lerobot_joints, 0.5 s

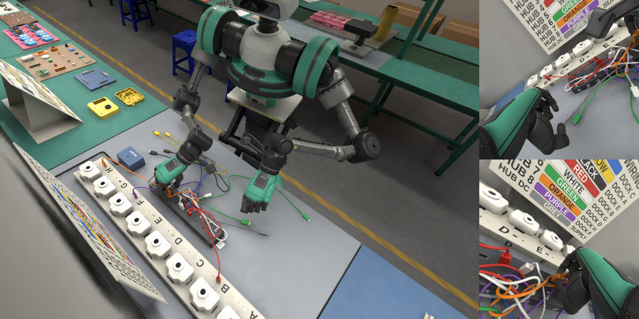R joints 41 7 -50 92 -14 -93 62, 559 -31 59, 17 -13 -98, 93 -32 20, 0, tips 15 35 106, 19 53 111, 6 45 62, -10 43 56, -22 42 50. L joints 19 53 -20 129 32 -83 45, 455 237 98, 0 1 -100, -100 -6 0, 14, tips 17 -26 107, 17 -67 108, 6 -43 75, -10 -40 67, -21 -39 59. Torso joints 274. Base. Camera 860 415 796, -58 -34 -74, -56 83 6
{"right_j1.pos": 41.0, "right_j2.pos": 6.9, "right_j3.pos": -49.9, "right_j4.pos": 91.8, "right_j5.pos": -14.5, "right_j6.pos": -93.1, "right_j7.pos": 62.2, "right_grip.pos": 0, "right_thumb_x.pos": 15.3, "right_thumb_y.pos": 35.2, "right_thumb_z.pos": 106.3, "right_index_x.pos": 18.6, "right_index_y.pos": 53.5, "right_index_z.pos": 111.0, "right_middle_x.pos": 6.3, "right_middle_y.pos": 44.9, "right_middle_z.pos": 62.1, "right_ring_x.pos": -10.0, "right_ring_y.pos": 43.0, "right_ring_z.pos": 56.0, "right_little_x.pos": -21.9, "right_little_y.pos": 41.6, "right_little_z.pos": 50.5, "left_j1.pos": 18.6, "left_j2.pos": 52.9, "left_j3.pos": -20.3, "left_j4.pos": 128.8, "left_j5.pos": 31.6, "left_j6.pos": -83.0, "left_j7.pos": 44.5, "left_grip.pos": 15, "left_thumb_x.pos": 17.2, "left_thumb_y.pos": -26.5, "left_thumb_z.pos": 106.7, "left_index_x.pos": 17.4, "left_index_y.pos": -67.5, "left_index_z.pos": 108.2, "left_middle_x.pos": 6.4, "left_middle_y.pos": -43.4, "left_middle_z.pos": 74.6, "left_ring_x.pos": -9.8, "left_ring_y.pos": -40.3, "left_ring_z.pos": 66.5, "left_little_x.pos": -21.1, "left_little_y.pos": -39.3, "left_little_z.pos": 59.3, "t1.pos": 273.8, "forward.pos": 0.0, "left.pos": 0.0, "turn_left.pos": 0.0}

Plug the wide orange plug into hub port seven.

{"right_j1.pos": 40.9, "right_j2.pos": 7.1, "right_j3.pos": -49.5, "right_j4.pos": 92.1, "right_j5.pos": -13.9, "right_j6.pos": -92.9, "right_j7.pos": 62.0, "right_grip.pos": 1, "right_thumb_x.pos": 20.1, "right_thumb_y.pos": 56.2, "right_thumb_z.pos": 92.1, "right_index_x.pos": 24.5, "right_index_y.pos": 29.5, "right_index_z.pos": 89.8, "right_middle_x.pos": 6.3, "right_middle_y.pos": 44.8, "right_middle_z.pos": 62.4, "right_ring_x.pos": -10.1, "right_ring_y.pos": 42.8, "right_ring_z.pos": 55.9, "right_little_x.pos": -21.1, "right_little_y.pos": 40.8, "right_little_z.pos": 51.2, "left_j1.pos": 18.6, "left_j2.pos": 52.9, "left_j3.pos": -20.3, "left_j4.pos": 128.8, "left_j5.pos": 31.5, "left_j6.pos": -83.0, "left_j7.pos": 44.5, "left_grip.pos": 15, "left_thumb_x.pos": 17.2, "left_thumb_y.pos": -26.7, "left_thumb_z.pos": 107.2, "left_index_x.pos": 17.3, "left_index_y.pos": -67.2, "left_index_z.pos": 108.3, "left_middle_x.pos": 6.4, "left_middle_y.pos": -43.4, "left_middle_z.pos": 75.0, "left_ring_x.pos": -10.2, "left_ring_y.pos": -40.4, "left_ring_z.pos": 66.9, "left_little_x.pos": -20.8, "left_little_y.pos": -39.3, "left_little_z.pos": 59.3, "t1.pos": 274.0, "forward.pos": 0.1, "left.pos": 0.1, "turn_left.pos": 0.0}
